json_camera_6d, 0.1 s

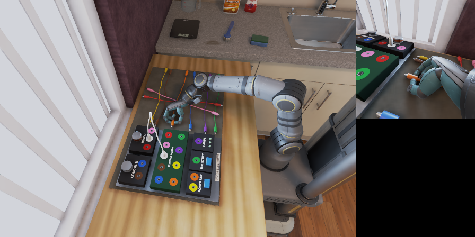R -25 24 886, -11 97 24, -98 -14 12, 3, tips 14 27 90, 16 48 92, 5 37 62. Base. Camera 1623, -1 -61 -79
{"arm": {"position": [-0.025, 0.024, 0.886], "rotation": [-0.144, 0.223, -0.964, -0.984, -0.137, 0.116], "gripper": 0.003, "thumb": [0.014, 0.027, 0.090], "index": [0.016, 0.048, 0.092], "middle": [0.005, 0.037, 0.062]}, "base": [0.000, 0.000, 0.000]}

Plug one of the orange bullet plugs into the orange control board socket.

{"arm": {"position": [-0.024, 0.024, 0.886], "rotation": [-0.144, 0.223, -0.964, -0.984, -0.137, 0.115], "gripper": 0.000, "thumb": [0.016, 0.037, 0.086], "index": [0.017, 0.038, 0.086], "middle": [0.005, 0.037, 0.059]}, "base": [0.000, 0.000, 0.000]}
